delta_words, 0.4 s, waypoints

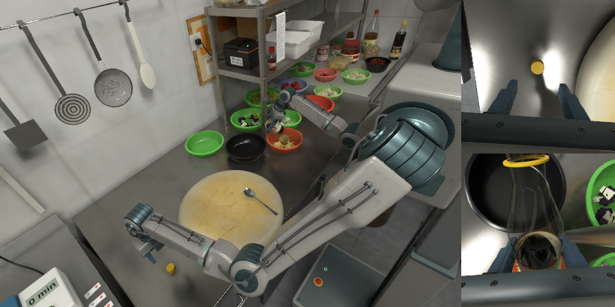R 122 750 1116, -44 89 14, -5 -18 98, 59. L -342 780 424, 0 100 0, 66 0 75, 60. Camera 1715, -8 64 77, 99 12 0

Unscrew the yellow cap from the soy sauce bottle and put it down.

R right 4 down 11 tipaway 4 tipright 13 close 10 L right 0 tipaway 0
